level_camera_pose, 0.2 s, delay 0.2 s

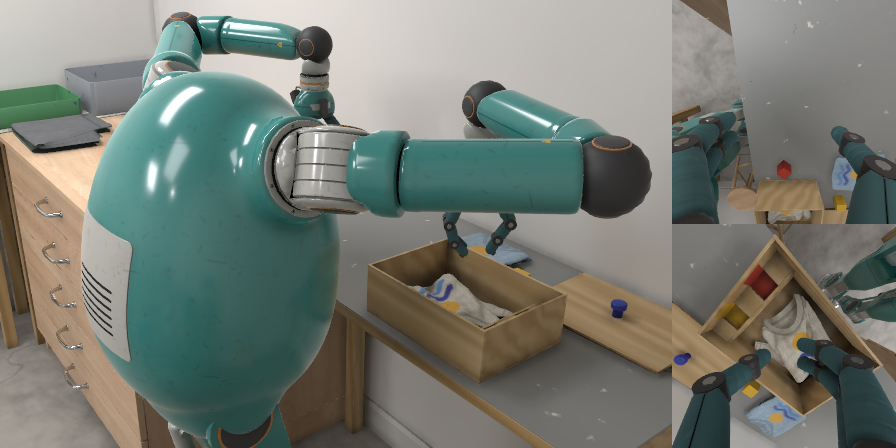R 235 503 1084, 2 100 -1, -100 2 9, 28, tips 0 -23 146, 12 22 147, -12 22 146. L -41 480 1466, 0 100 0, 85 0 53, 105, tips 0 62 146, 12 -60 147, -12 -61 147. Base. Camera 677, 0 40 92, 100 -1 0
R559626521502600499400502509028t500500500i500500500m500500500 L490620616500600500585500553105t500500500i500500500m500500500 B500500500

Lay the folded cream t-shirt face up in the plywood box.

R560629518502600500402502483029 L490620616500600500585500553106i500499500
